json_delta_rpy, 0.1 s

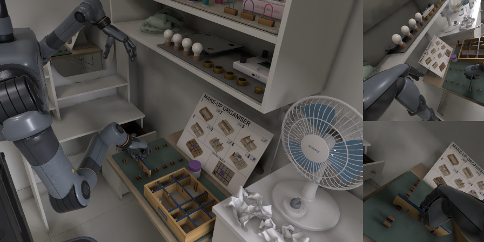R 441 60 834, 8 2 -100, 97 21 8, 0, tips 16 38 123, 24 54 125, 6 54 124, -13 40 65. L 430 302 1213, 0 0 -100, -92 39 0, 96, tips 17 13 122, 29 -106 123, 6 -107 125, -18 -107 121. Base. Camera 178 -911 1669, 36 76 -54, 92 -39 6

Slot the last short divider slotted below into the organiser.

{"right": {"position": {"x": 0.1, "y": -0.1, "z": 3.3}, "ring": {"ring_x": 0.0, "ring_y": 0.1, "ring_z": -1.7}}}
